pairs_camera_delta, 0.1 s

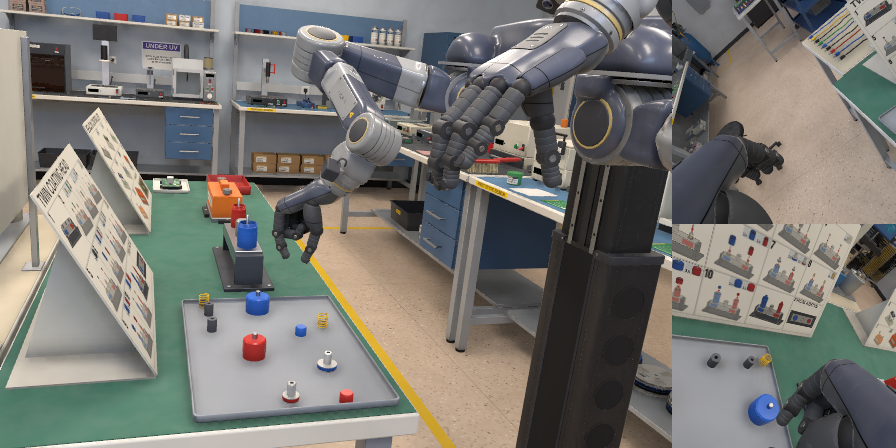R -69 50 1035, -9 96 26, -92 -18 34, 11, tips 15 29 124, 15 65 125, 6 43 74, -10 40 66, -21 39 60. L 147 -46 558, -8 96 26, 96 0 28, 96, tips 15 12 123, 21 -106 124, 4 -106 125, -13 -107 122, -28 -104 102. Base. Camera 1314, 8 -96 -26

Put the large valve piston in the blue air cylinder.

R: position x=+13 y=+19 z=-28 rotation rx=+0.8 ry=-8.6 rz=-2.4 grip=+1 thumb thumb_x=+0 thumb_y=+0 thumb_z=+0 index index_x=+0 index_y=+1 index_z=+0 middle middle_x=+0 middle_y=+0 middle_z=+0 ring ring_x=+0 ring_y=+0 ring_z=+0 little little_x=+0 little_y=+0 little_z=+0 | L: position x=+0 y=+0 z=+0 rotation rx=-0.1 ry=+0.0 rz=+0.0 | base forward=+0 left=+0 turn_left=+0.0
